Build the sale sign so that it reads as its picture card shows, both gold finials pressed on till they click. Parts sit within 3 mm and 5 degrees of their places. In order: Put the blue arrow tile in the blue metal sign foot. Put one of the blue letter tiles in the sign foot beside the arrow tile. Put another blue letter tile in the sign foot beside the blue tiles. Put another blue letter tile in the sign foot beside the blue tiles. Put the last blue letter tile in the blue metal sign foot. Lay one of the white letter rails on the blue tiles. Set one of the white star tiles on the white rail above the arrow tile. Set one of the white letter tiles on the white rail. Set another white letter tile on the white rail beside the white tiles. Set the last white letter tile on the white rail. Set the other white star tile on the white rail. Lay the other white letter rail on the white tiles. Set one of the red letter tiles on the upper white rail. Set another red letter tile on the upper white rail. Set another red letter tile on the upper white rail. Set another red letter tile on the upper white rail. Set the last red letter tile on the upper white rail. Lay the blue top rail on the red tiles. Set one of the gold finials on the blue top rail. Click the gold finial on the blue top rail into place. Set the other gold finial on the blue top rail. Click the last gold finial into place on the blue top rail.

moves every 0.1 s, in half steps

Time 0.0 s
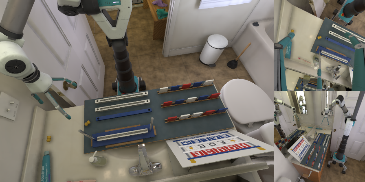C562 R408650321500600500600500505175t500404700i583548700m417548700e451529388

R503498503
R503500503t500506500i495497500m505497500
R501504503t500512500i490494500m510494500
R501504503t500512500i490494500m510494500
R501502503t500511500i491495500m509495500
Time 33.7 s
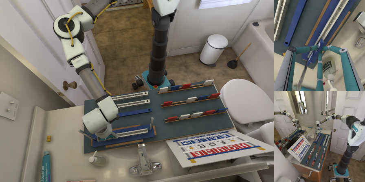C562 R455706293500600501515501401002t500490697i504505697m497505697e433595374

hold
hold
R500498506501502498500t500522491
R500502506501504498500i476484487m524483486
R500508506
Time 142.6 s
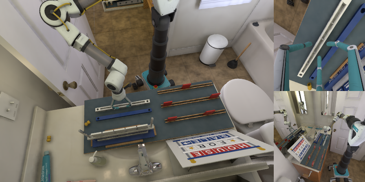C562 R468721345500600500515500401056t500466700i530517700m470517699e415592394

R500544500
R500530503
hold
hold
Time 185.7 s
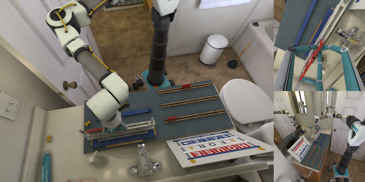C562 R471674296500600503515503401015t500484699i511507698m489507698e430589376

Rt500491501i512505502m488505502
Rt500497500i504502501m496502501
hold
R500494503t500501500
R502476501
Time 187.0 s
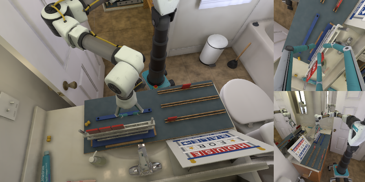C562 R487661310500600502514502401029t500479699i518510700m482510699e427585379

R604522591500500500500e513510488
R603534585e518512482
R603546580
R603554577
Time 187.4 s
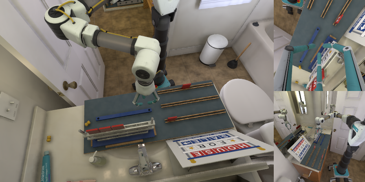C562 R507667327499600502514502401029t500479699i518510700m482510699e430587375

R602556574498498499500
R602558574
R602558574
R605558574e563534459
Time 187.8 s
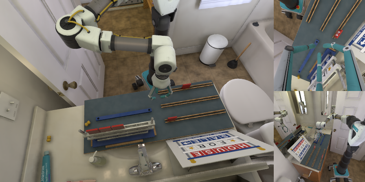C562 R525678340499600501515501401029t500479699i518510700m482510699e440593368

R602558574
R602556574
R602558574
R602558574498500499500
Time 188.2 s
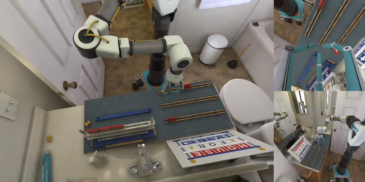C562 R543688352499600501515501401029t500479699i518510700m482510699e454601360

R602558574e590552474
R602558574e598550478
R602556574
R601558573
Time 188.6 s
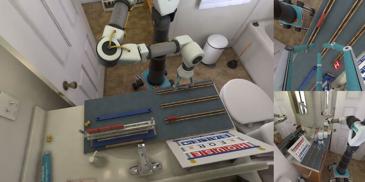C562 R559698363499600501515501401029t500479699i518510700m482510699e473610356

R598556570498500499500
R583546560
R565534547
R538520530
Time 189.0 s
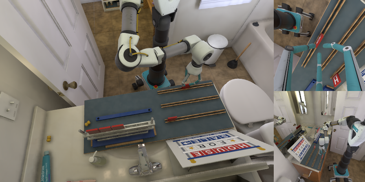C562 R577708375499600500515501401029t500479699i518510700m482510699e489620357

hold
hold
hold
hold
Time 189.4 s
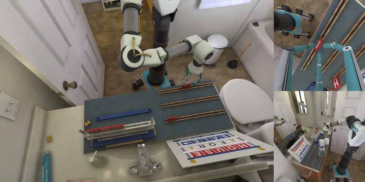C562 R579709377500600500515500401029t500479699i518510700m482510699e491621357

hold
hold
R500498500
hold
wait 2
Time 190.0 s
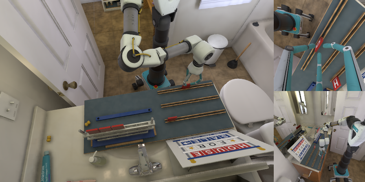C562 R578709377500600500515500401029t500479699i518510700m482510699e491621357

R500516503
R500534503499500502500e503510505
R500548503e505516507
R503544503
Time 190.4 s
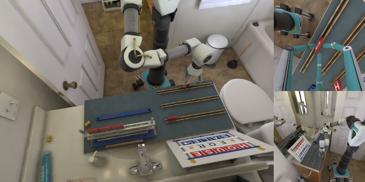C562 R578715377499600500515500401029t500479699i518510700m482510699e492623358

R502532501
hold
R502502501
Rt500502500i497499500m502499500
Rt500508500i496498500m504498500
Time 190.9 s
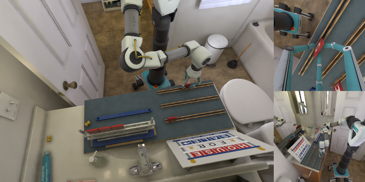C562 R578718377499600500515500401028t500480699i518510700m482510699e492625359

Rt500505500i496497500m504498500
Rt500505500i496497500m504498500
Rt500504500i496497500m504498500
Ri496498500m504498500
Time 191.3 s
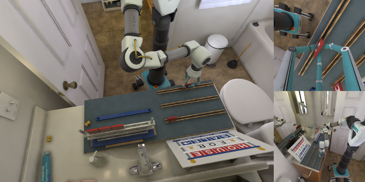C562 R579718377499600500515500401015t500487699i512507700m487507699e492625359

Rt500511496i486492494m514492494
Rt500523490i471483485m529483486
R500494503t500528487i468480482m531480483
R500474503t500522490i479483488m520484489
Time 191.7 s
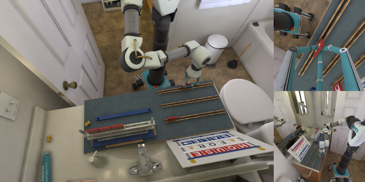C562 R578718377499600500515500401002t500490698i504505697m496505697e492625359

R497448500t500519492i479485489m519486490
R483420489t500518493i481486490m517487491
R464404477t500518493i482487490e450442481
R439408458e424436485
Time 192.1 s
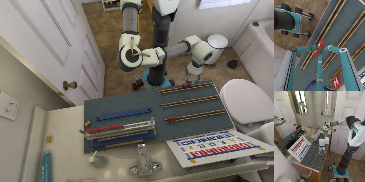C562 R576707375500600500515500401003t500490698i504505697m496505697e488619356

R418424446t500517493e403438494
R404440437e390442503
R398448434e387444512
R397450433t500519493i481486490m518486490
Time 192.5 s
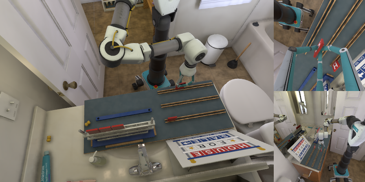C562 R560695364500600500515500401003t500490698i504505697m496505697e470608356

R398450431
R399450430502500501500t500519492i480486489m519486489
R400452433
R400450433t500518493i481486490m518487491
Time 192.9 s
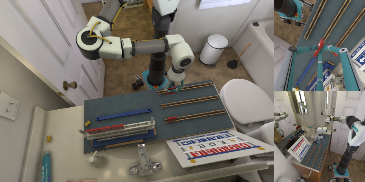C562 R542687351500600501515501401002t500490698i504505697m497505696e452600361

R398450431t500519492i480485489m519486490e416456544
R398450431t500520492i479485488m520485489e423456544
R398450431e430460545
R400450433e438468545
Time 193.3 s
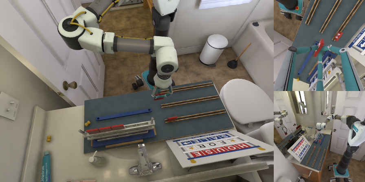C562 R523678338500600501515501401002t500490698i504505697m497505696e438592369

R398450431i479485489e444472544
R399452430502500501500m519485490e455476538
R400456426e466482531
R408466416i480485489m519486490e477486520
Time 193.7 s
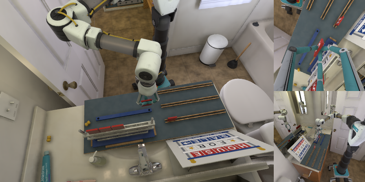C562 R505670325500600502515502401002t500490698i504505697m496505697e430588376

R415478406t500519492
R425492397
R435500395m518486490
R452506409m519486490
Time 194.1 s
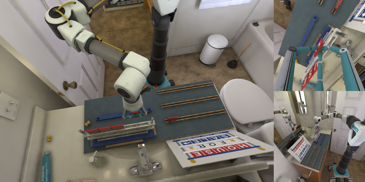C562 R491668307500600502515502401002t500490698i504505697m496505697e431587375

R463506432t500520492i479485488m520485489
R480502462
hold
hold
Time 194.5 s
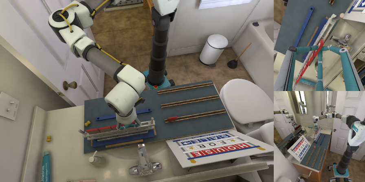C562 R486669298500600502515502401002t500490698i504505697m497505696e434588372

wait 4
Ri479485489
hold
Rm519485489
hold
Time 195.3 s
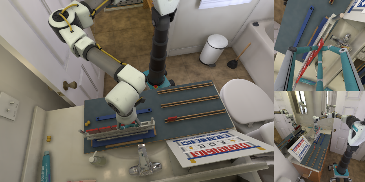C562 R486669298499600502515502401002t500490698i504505697m496505696e434588372

hold
R502498504503502500500i480485489
R502502504
R502510504503502500500
R502516504
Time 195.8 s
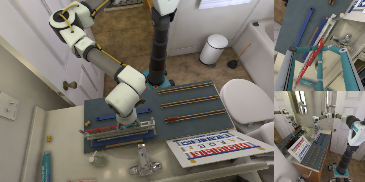C562 R486670298500600503514503401002t500490698i504505697m496505696e434588372

R502520504
R502520504
R502514504
hold
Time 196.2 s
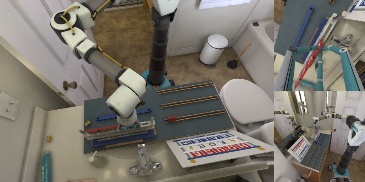C562 R486673298500600503514503401002t500490698i504505697m497505696e435589372

Ri478484488m520485489
Rt500521492
hold
Rt500516494i483488491m516488492
R500500506t500505498i494496498m505496498
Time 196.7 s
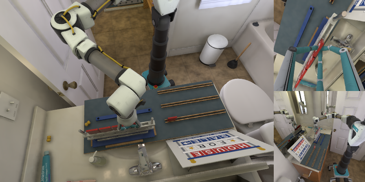C562 R486674298500600503514503401002t500490698i504505697m496505696e435589372

R502494504t500499500i501500500m499500500
R503476503t500499500i501501500m499501500
R503456503t500499500i502501500m499501500
R510434516t500498500m499501500e492480506
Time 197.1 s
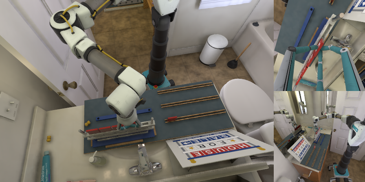C562 R486669298500600503514503401008t500487698i506507697m494507697e434589372

R520426538t500494500i506503500m494502500e484476513
R534442571t500493500i508503501m491503501e473480522
R550472598499500502500t500495501i509502502m491502502e468488528
R564504607m494501502e475500523
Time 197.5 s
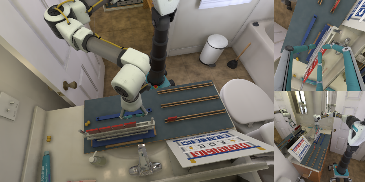C562 R493661310499600502514502401024t500480699i515510699m485510698e430585375

R574530598500500500500i503500501
R582560573
R586582547i501501500m499500500
R586594529498498499500
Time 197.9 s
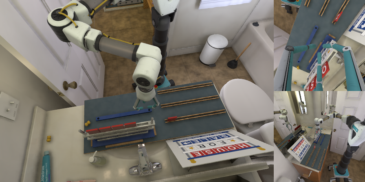C562 R507672322499600502514502401026t500480699i517510699m483510699e432588374

R585598520
R586598516
R589596510
R595592500e575544459
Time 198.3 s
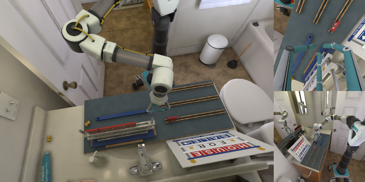C562 R522690324499600502515502401027t500480699i517510699m483510699e442596366

R597588491e586544458
R601580483496500499500
R598574481
R584560482
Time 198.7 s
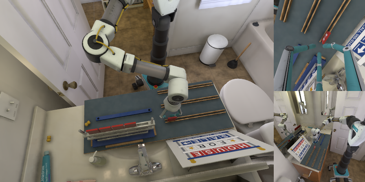C562 R539705320499600501515501401027t500480699i517510699m483510699e459604359

R564544486
R538524493
hold
hold
